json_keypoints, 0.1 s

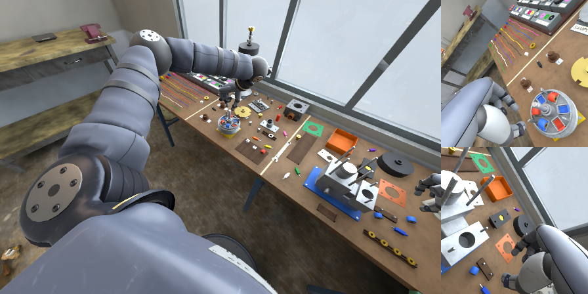R 564 -349 955, 4 -20 -98, 98 20 0, 19, tips 15 22 125, 15 70 126, 6 43 74, -10 40 66, -22 39 59. L 597 336 966, -11 2 -99, -23 -97 0, 10, tips 15 -29 124, 16 -64 125, 6 -43 74, -10 -40 66, -21 -39 59. Base. Head 35 52. Camera 111 44 1383, 50 36 -79, 58 -81 0
{"right": {"points": [559.4, -325.3, 1072.6, 545.1, -353.3, 955.2, 583.7, -345.3, 955.2], "thumb": [14.9, 22.2, 124.8], "index": [15.2, 69.8, 125.7], "middle": [6.5, 43.4, 73.9], "ring": [-9.6, 40.2, 65.7], "little": [-21.7, 39.0, 59.2]}, "left": {"points": [610.1, 333.0, 1085.3, 593.4, 321.4, 966.1, 600.2, 350.2, 966.0], "thumb": [15.5, -29.2, 124.0], "index": [15.5, -64.4, 125.3], "middle": [6.1, -43.1, 74.0], "ring": [-9.6, -40.3, 65.5], "little": [-21.3, -39.3, 59.4]}, "base": [0.0, 0.0, 0.000], "head": [0.619, 0.908]}

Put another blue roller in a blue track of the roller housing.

{"right": {"points": [560.5, -330.5, 1018.4, 548.7, -358.1, 900.9, 583.0, -351.1, 901.0], "thumb": [14.8, 25.0, 123.8], "index": [15.2, 67.8, 125.7], "middle": [6.5, 43.3, 75.0], "ring": [-9.6, 40.2, 66.7], "little": [-20.7, 39.0, 59.2]}, "left": {"points": [607.6, 329.7, 1090.5, 592.1, 320.7, 971.0, 606.7, 346.1, 970.8], "thumb": [15.6, -28.9, 124.0], "index": [15.1, -63.6, 125.2], "middle": [5.7, -43.3, 73.6], "ring": [-9.6, -40.3, 65.6], "little": [-21.2, -39.3, 59.5]}, "base": [0.1, 0.0, 0.000]}
